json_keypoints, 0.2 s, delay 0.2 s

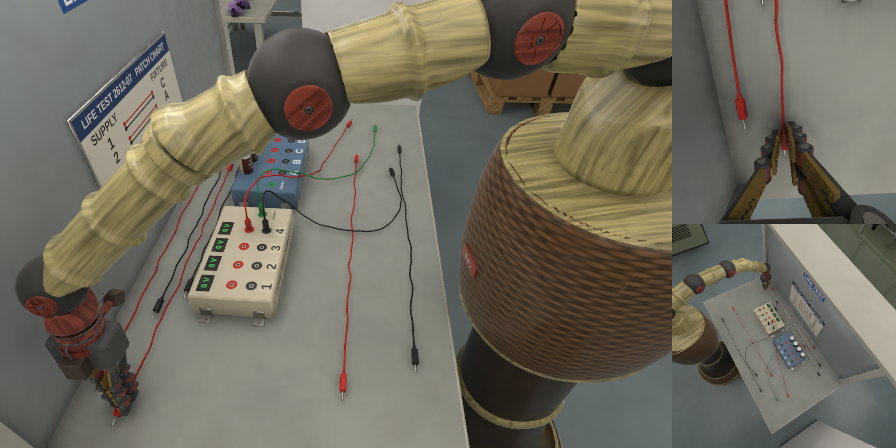R 816 112 21, 1 8 -100, -99 17 1, 11. Base. Camera 481 472 730, -7 -73 -68, -100 9 0
{"arm": {"points": [815.4, 102.0, 140.2, 831.3, 109.3, 20.5, 800.9, 114.6, 20.8]}, "base": [0.0, 0.0, 0.000]}

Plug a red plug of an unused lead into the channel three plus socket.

{"arm": {"points": [815.1, 101.3, 173.5, 826.5, 109.8, 54.0, 806.6, 113.2, 54.0]}}
